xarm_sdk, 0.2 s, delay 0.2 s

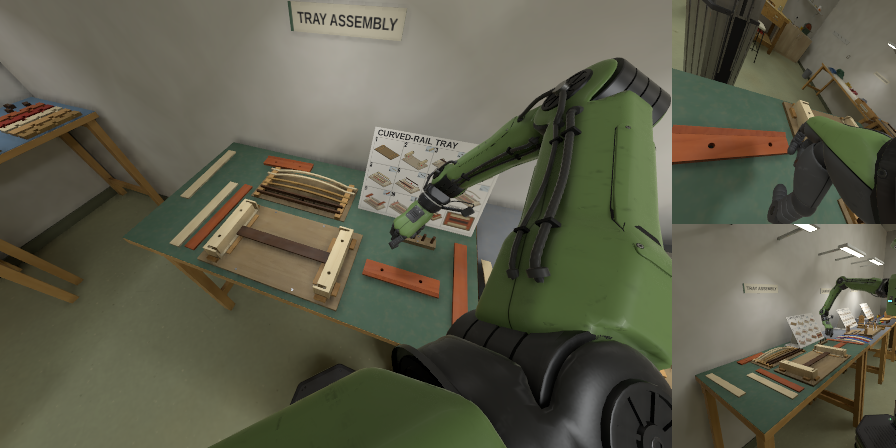R 394 -369 86, 7 -2 -100, -15 99 -3, 30, tips 16 16 107, 16 77 108, 6 44 74, -10 40 65. Base. Head -23 52. Camera 119 -30 660, 57 -24 -78, -39 -92 0
arm.set_servo_cartesian([393.9, -369.0, 86.1, -178.4, 4.0, -171.4])
arm.set_gripper_position(266)
arm.move_thumb(15.6, 15.6, 107.3)
arm.move_index(15.9, 77.4, 107.8)
arm.move_middle(6.4, 43.7, 73.9)
arm.move_ring(-9.9, 39.8, 65.5)
base.move(0.0, 0.0, 0.0)
head.move(-22.9, 51.5)

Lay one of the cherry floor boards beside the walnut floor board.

arm.set_servo_cartesian([394.5, -368.5, 86.1, -178.3, 3.9, -171.4])
arm.set_gripper_position(267)
arm.move_thumb(15.6, 15.7, 107.2)
arm.move_index(15.7, 77.6, 107.8)
arm.move_middle(6.4, 43.8, 73.6)
arm.move_ring(-9.9, 39.8, 65.6)
base.move(-12.1, 1.2, -11.5)
